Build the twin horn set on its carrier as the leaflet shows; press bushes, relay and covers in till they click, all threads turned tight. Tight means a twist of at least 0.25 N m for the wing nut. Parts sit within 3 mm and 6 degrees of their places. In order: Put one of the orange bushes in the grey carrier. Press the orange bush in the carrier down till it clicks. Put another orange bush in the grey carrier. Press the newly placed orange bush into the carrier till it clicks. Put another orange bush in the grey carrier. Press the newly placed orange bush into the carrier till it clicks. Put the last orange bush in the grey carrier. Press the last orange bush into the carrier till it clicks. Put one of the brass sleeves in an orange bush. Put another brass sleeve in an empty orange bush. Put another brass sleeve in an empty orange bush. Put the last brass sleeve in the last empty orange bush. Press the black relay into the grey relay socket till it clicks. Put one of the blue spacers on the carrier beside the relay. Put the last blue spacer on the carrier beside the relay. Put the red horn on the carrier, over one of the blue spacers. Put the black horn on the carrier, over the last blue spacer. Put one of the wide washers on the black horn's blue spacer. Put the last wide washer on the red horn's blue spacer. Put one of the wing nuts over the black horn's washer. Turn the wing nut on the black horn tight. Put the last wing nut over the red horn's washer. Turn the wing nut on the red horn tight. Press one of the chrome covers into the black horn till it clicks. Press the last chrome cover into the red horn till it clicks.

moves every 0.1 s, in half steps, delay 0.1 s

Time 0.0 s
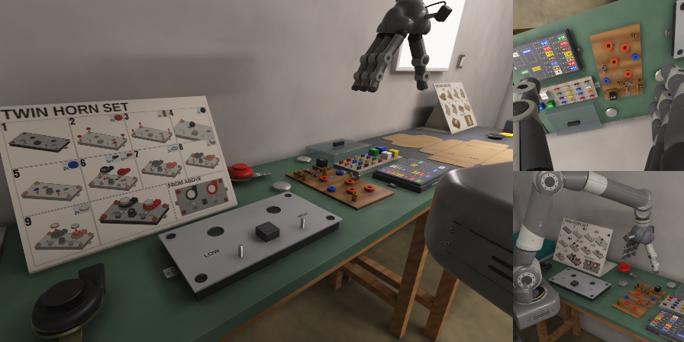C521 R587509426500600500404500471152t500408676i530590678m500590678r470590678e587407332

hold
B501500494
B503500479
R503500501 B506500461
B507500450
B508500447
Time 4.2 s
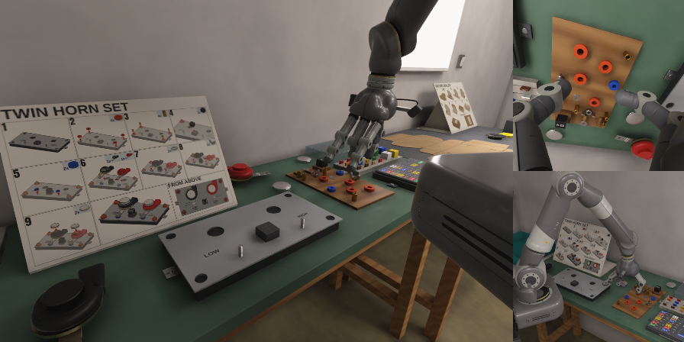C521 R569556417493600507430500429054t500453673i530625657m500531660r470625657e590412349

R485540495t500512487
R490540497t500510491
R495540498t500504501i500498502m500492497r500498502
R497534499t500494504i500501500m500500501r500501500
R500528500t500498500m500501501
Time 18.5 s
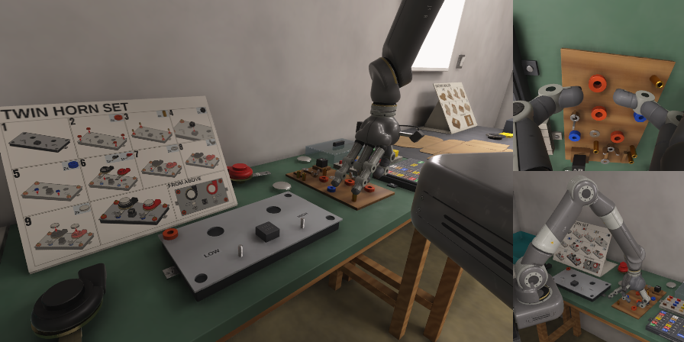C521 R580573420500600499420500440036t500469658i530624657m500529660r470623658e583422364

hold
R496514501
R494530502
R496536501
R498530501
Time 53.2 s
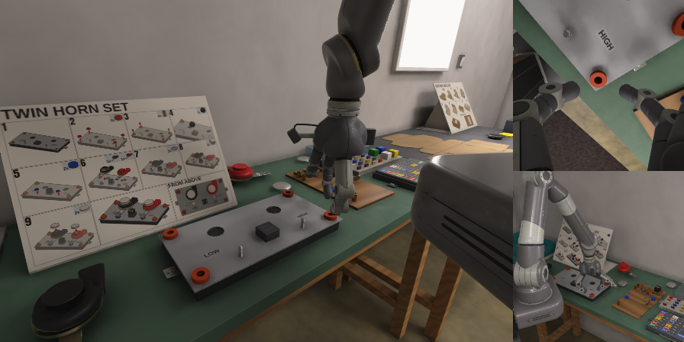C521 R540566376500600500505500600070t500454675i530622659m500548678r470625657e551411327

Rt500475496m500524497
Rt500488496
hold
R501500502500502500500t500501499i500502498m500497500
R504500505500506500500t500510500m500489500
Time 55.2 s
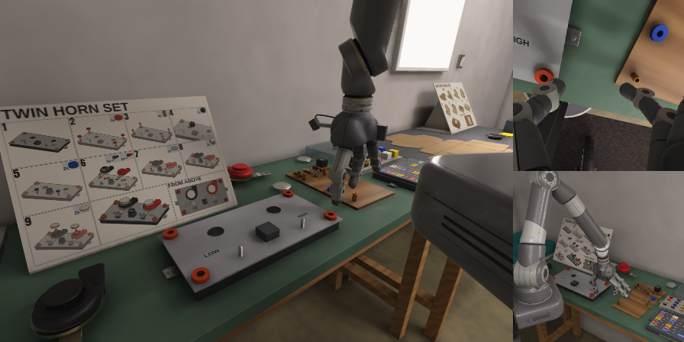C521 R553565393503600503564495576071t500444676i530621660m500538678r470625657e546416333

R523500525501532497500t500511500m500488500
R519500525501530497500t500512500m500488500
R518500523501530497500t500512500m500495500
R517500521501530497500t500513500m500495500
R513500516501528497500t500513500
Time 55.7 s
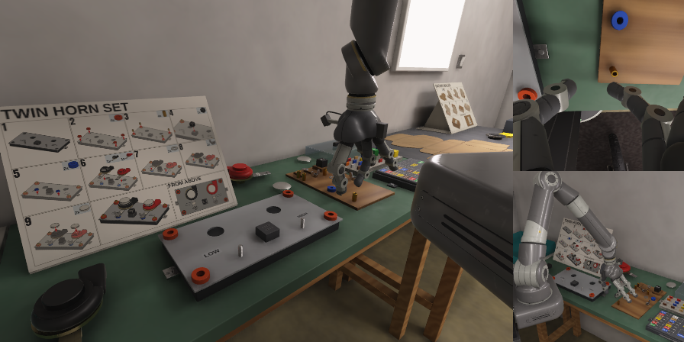C521 R559565400506600504584493553039t500459676i530621660m500521678r470625657e541420336

R512502514502524499500t500513499
R512502514502514499500
R515504516t500503499i500502498m500495498r500497502
R509506512t500503500i500504496m500499500r500499500
R505508507500500500500t500504500m500501500r500501499
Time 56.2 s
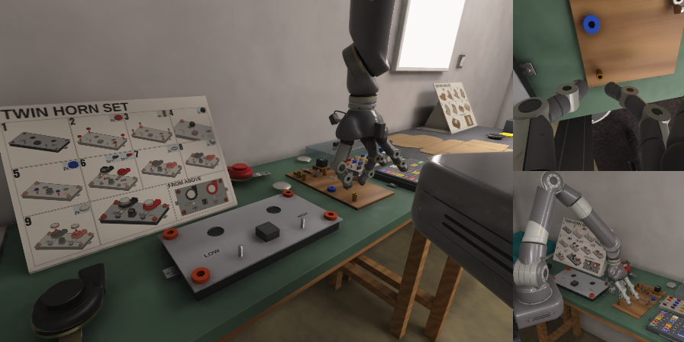C521 R563566404508600503592491538020t500474676i530620661m500518678r470624658e537423339

R503506503
Rt500501500i500504496m500499500r500501500
Rt500502499i500501499m500494498r500495504
Rt500501500i500504496m500498500r500499501
R500502500m500502501r500501499
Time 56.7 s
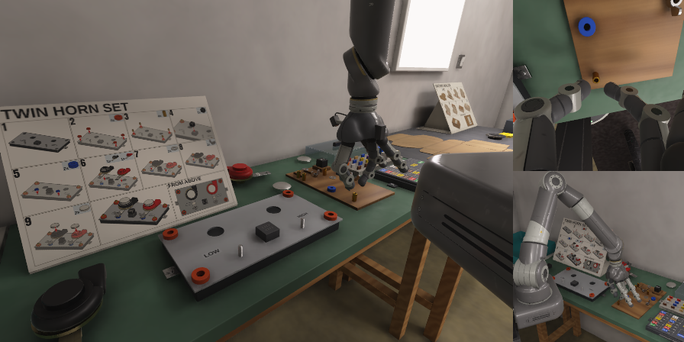C521 R564567405508600503592491538016t500477676i530619662m500516677r470624658e537424341

R499514498i500505496
R501526497t500501501
R502530499t500501500i500505496
R502526499i500504496m500501500
R502520499
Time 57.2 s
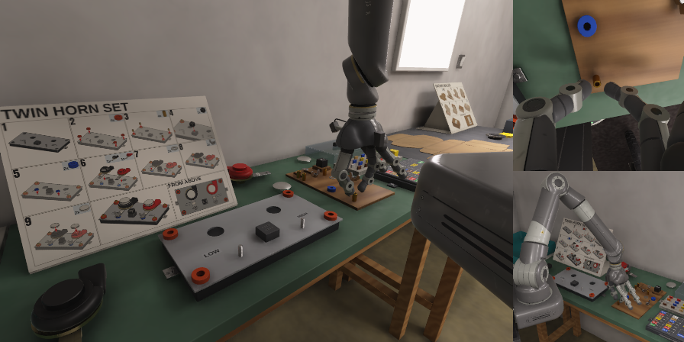C521 R564572405508600503592491538016t500479676i530622659m500518678r470625657e537426344

R500514500
hold
hold
hold
Rt500504500m500495500
hold
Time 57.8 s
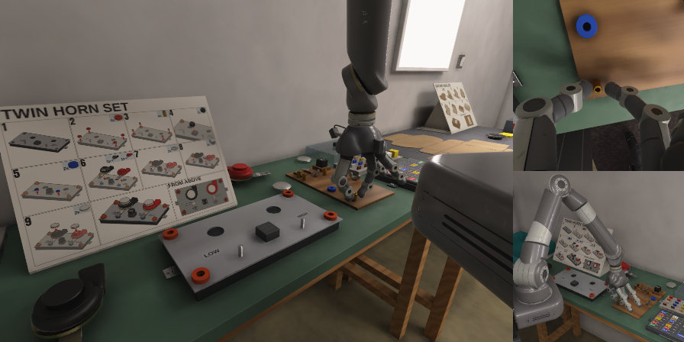C521 R564575405508600503592491538016t500479676i530625657m500519678r470625657e536428346

Rt500504500m500495500
Rt500504500m500494500
Rt500501500m500497499
Rt500504498i500496503m500493496r500496503
Rt500506497i500493506m500489494r500493506
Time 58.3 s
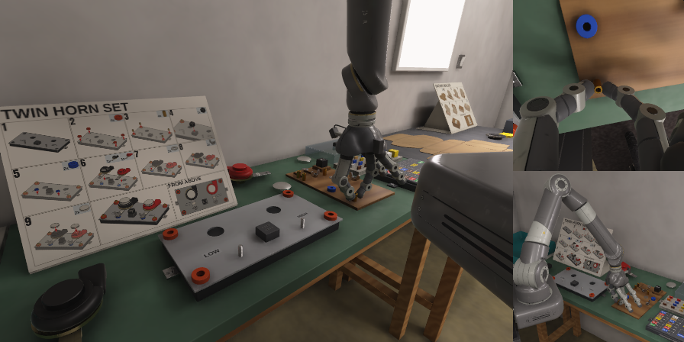C521 R564575405508600503592491538008t500482676i530625657m500514679r470625657e536428346

Rt500507497i500492506m500489495r500493506
R500490500t500507497i500492506m500489496r500492506
R500472500i500492506r500492506
R497452497i500492505r500492506
R491438495i500492505r500492505
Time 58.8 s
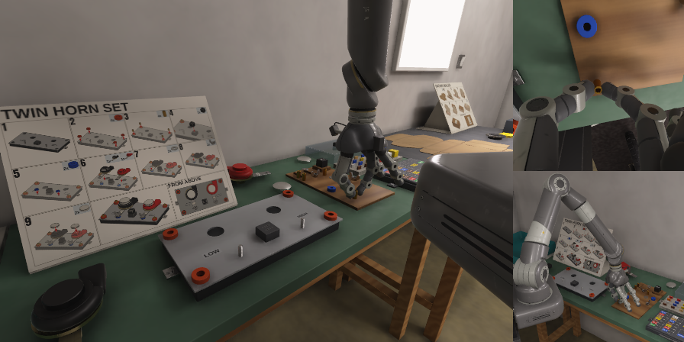C521 R564572405508600503592491538007t500483675i530614665m500513678r470614665e537426344

R464444484i500492505r500492505
R422464467500502500500i500492504r500492505
R393484454i500493504r500492505e459502424
R383494450499502498500i500493504r500493504e454512428
R383500450499504498500e461514434
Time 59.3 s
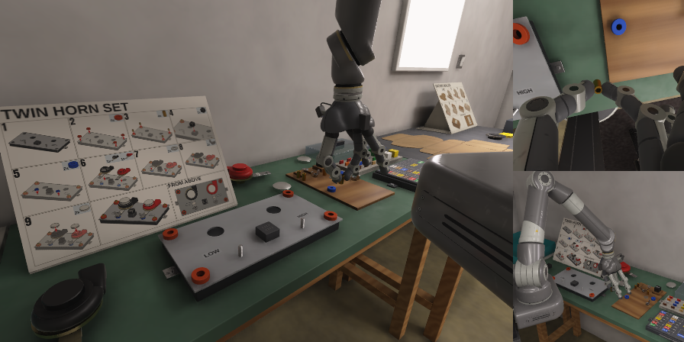C521 R546560397508600504593491536007t500483675i530601672m500513678r470601674e531422323

R385502449i500494503e465516439
R385500449498502501500e465518441
R383500450499502503500
R383502450499502503500
R385500449
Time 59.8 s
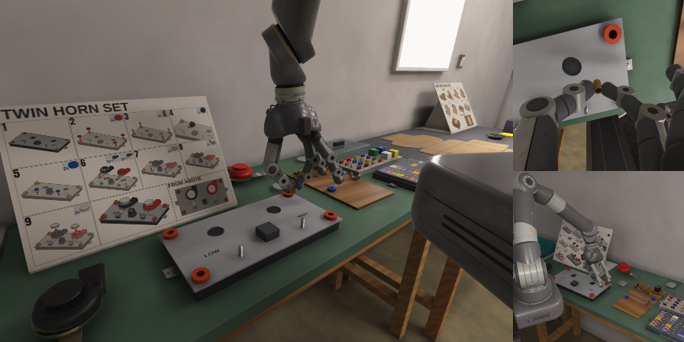C521 R517560384509600503594491534007t500483675i530595676m500513678r470598675e524426309

R385500449500502500500
R385500449500504500500
R384500452
R384500452499502503500
R388502452499502503500e470542469
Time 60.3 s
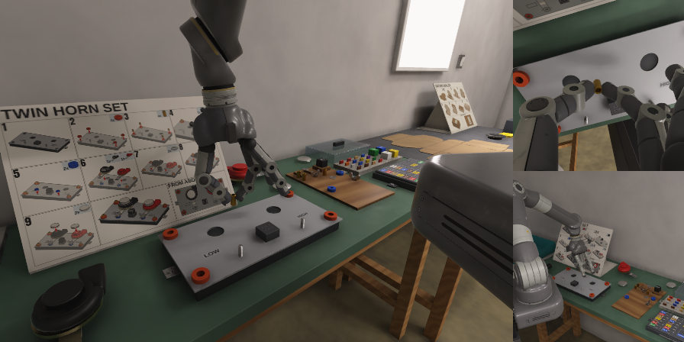C521 R484560371509600503594490531007t500483675i530595676m500513678r470598675e515435296

R393504452499502503500
R413514461501502502500
R446526478
R475526491
R491512499499500503500
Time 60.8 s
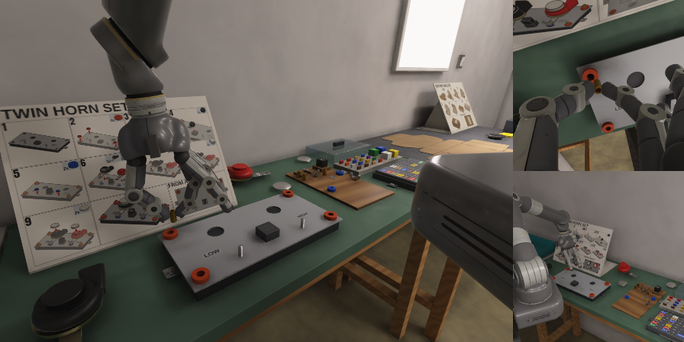C521 R459563359509600503595490529007t500483675i530595676m500513678r470598675e507446290

R500502500
hold
hold
R500502500
R502506499
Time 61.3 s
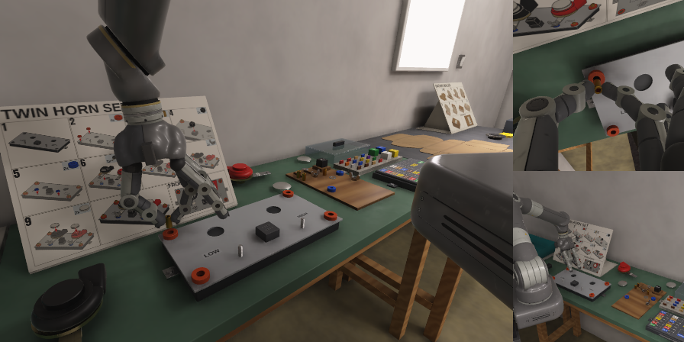C521 R458565359508600503595491529007t500483675i530595676m500513678r470598675e507447291

R502508499
R502508499
R500508500
R501510502
R501510502
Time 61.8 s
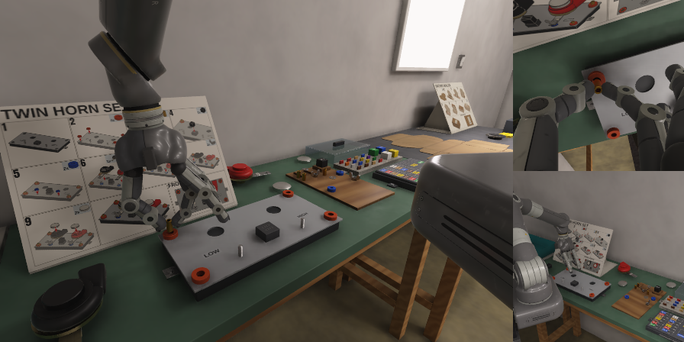C521 R458567359508600503595491529007t500483675i530595676m500513678r470598675e506448291

R500508500
R500506500
hold
hold
hold
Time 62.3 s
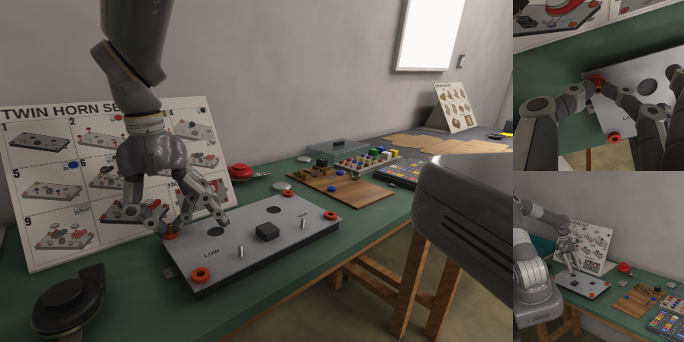C521 R458569359508600503595491529007t500483675i530595676m500513678r470598675e505449291

Rt500504499m500495498
Rt500501500m500499500
Rt500498500m500501500
Rt500497500m500503500
hold
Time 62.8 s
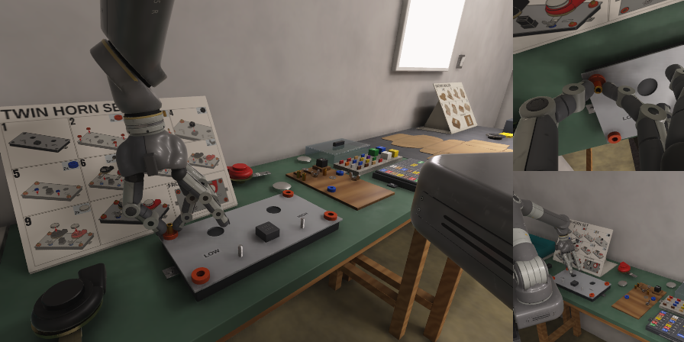C521 R458569359508600503595491529009t500482676i530595676m500514678r470598675e505449291

hold
Ri500511494m500502500r500510494
Ri500520489m500502500r500516490
R500482500r500516490
R502448499t500499500i500514491r500516489
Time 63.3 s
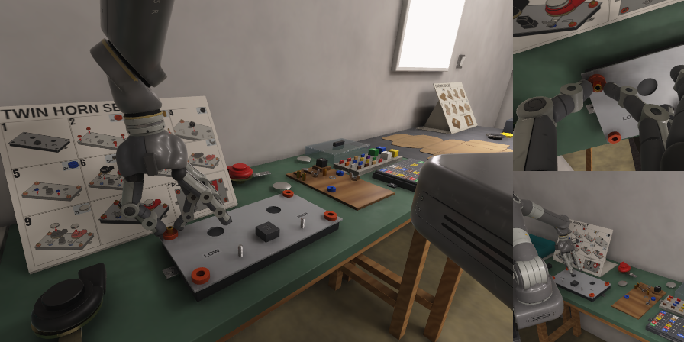C521 R458569359508600503595491529015t500480676i530609669m500518678r470609669e506449291

R520434518500502500500i500512491r500512491
R552448550500504500500i500510492r500508493
R574472576500506500500
R584488585499508498500r500502498
R586496586499508498500r500505496
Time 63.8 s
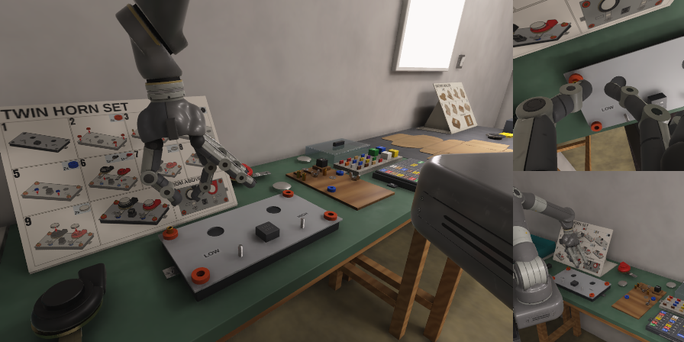C521 R467557369508600503596492527016t500479676i530623658m500518678r470621660e511440295

R586500586500508500500e504492552
R586500586500508500500r500503497
R586500586500508500500
R586500586500508500500
R586500586502508499500
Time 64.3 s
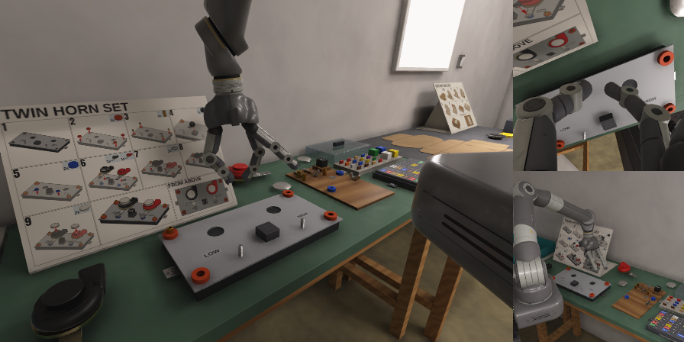C521 R491556392508600501598492519016t500479676i530624657m500518678r470625657e513437311

R585500584502508499500
R585500584500510500500
R586500586500510500500
R586500586502508499500
R584500587502508499500
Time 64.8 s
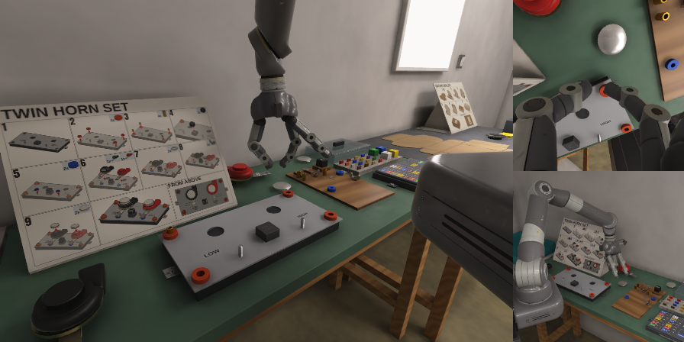C521 R515557416508600500599492511016t500479676i530624657m500518678r470625657e517438331

R585502584502508499500e518524572
R575512575500508500500
R558524559
R536538537502502499500
R515546516
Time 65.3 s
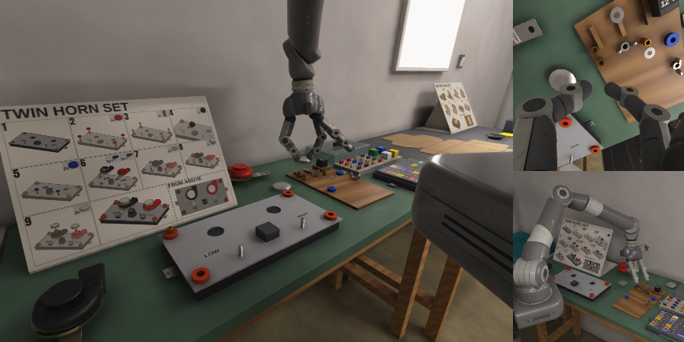C521 R536559437508600499600492505016t500479676i530624657m500518678r470625657e523445351

R503536503
R499516498
R499504498
hold
hold
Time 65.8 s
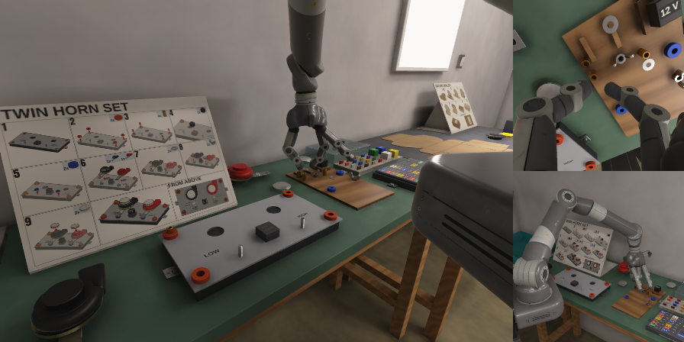C521 R538567439509600500600491504016t500479676i530624657m500518678r470625657e522449354

R500498500
hold
hold
hold
R496510500518492497500
R493522499534486493500
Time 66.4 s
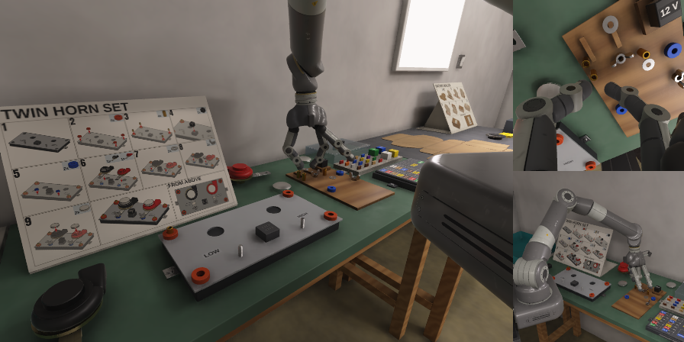C521 R538567439509600501600491504016t500479676i530624657m500518678r470625657e522449354

R494528496527488493500
R500530500
R501528502
R500518500502500499500
hold
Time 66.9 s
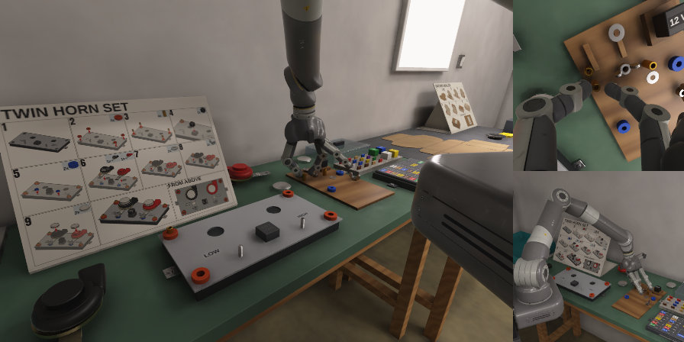C521 R537574440512598518599486510016t500479676i530624657m500518678r470625657e518449348

R500502500
hold
hold
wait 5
Rt500504500m500495500
R500502500
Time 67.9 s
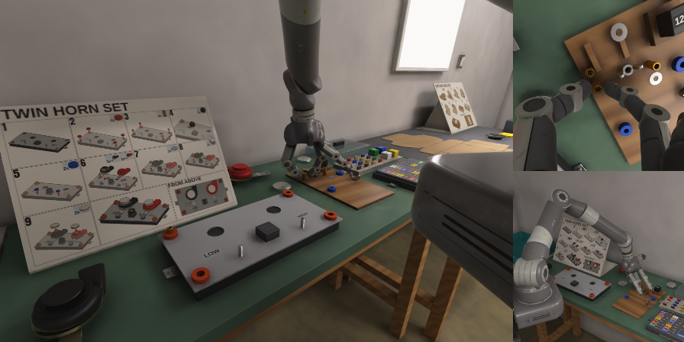C521 R537575440512597519599486510016t500479676i530624657m500518678r470625657e517449348

Rt500504500m500495500
Rt500504500m500495500
Rt500502499m500496498r500499501
Rt500504498i500495504m500492496r500494505
Rt500506497i500493506m500488494r500493506
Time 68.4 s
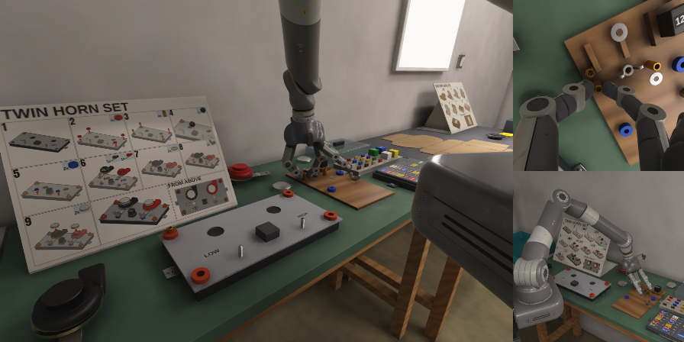C521 R537575440512597519599486510009t500482676i530624657m500514679r470625657e517450348

Rt500507497i500492506r500492506
Ri500492506m500490496r500492506e508492503
R502500499i500492506r500492506e525478514
Ri500492505r500492505e539468521
Ri500492505r500492505e544466523
